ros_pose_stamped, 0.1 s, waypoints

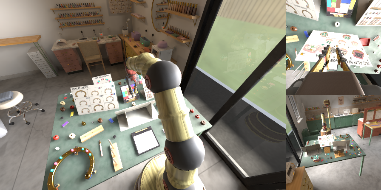R 662 -28 324, 1 -1 -100, 11 -99 1, 19. Base. Camera 53 158 950, 64 -28 -72, -41 -91 0
pose: {position: {x: 0.6623, y: -0.0278, z: 0.3242}, orientation: {x: 0.998, y: 0.055, z: 0.006, w: 0.005}}
gripper: {position: 0.0193}
base: {forward: 0.0000, left: 0.0000, turn_left: 0.000}

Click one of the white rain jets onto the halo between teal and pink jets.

pose: {position: {x: 0.6347, y: 0.0761, z: 0.3237}, orientation: {x: 0.990, y: 0.142, z: 0.002, w: 0.002}}
gripper: {position: 0.0000}
base: {forward: 0.0004, left: -0.0008, turn_left: 0.000}
